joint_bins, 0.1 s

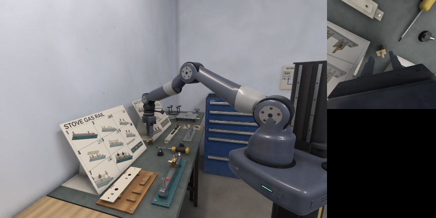R joints 63 71 39 0 69 -67, 353 -571 76, 1 0 -100, -7 100 0, 44. Torso joints 546. Base. Camera 631 390 438, -36 -91 -20, -93 37 -2

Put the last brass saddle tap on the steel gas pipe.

127 130 129 126 124 128 102 128 128 128 128
